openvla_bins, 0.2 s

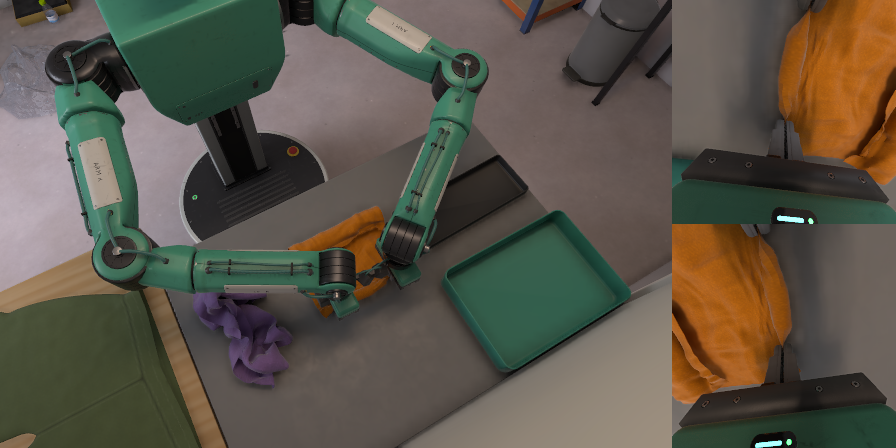R 4 176 1015, 1 42 91, 45 81 -38, 2. L 133 116 1040, 2 42 91, -45 -81 38, 2. Base. Camera 1767, -2 -42 -91

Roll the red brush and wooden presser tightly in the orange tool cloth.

128 125 123 128 128 128 8 127 125 124 126 128 126 8 128 128 128
